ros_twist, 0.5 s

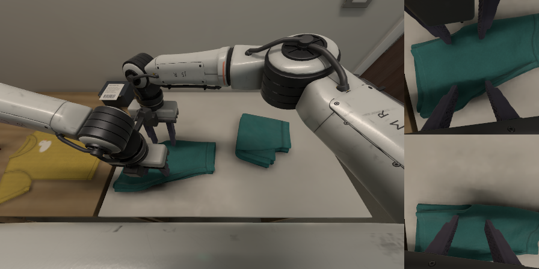R 423 138 856, -10 0 -100, -6 -100 0, 57. L 310 147 855, 12 0 -99, -6 -100 0, 58. Base. Head 0 54. Camera 143 0 1290, 58 0 -81, 0 -100 0

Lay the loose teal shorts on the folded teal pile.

right_twist: {linear: {x: -0.003, y: 0.001, z: -0.068}, angular: {x: 0.00, y: -0.01, z: -0.01}}
right_gripper: {position: 0.057}
left_twist: {linear: {x: 0.001, y: 0.001, z: -0.065}, angular: {x: 0.00, y: 0.05, z: 0.00}}
left_gripper: {position: 0.058}
cmd_vel: {linear: {x: 0.000, y: 0.000}, angular: {z: 0.000}}
head: {pan: 0.00, tilt: 0.00}
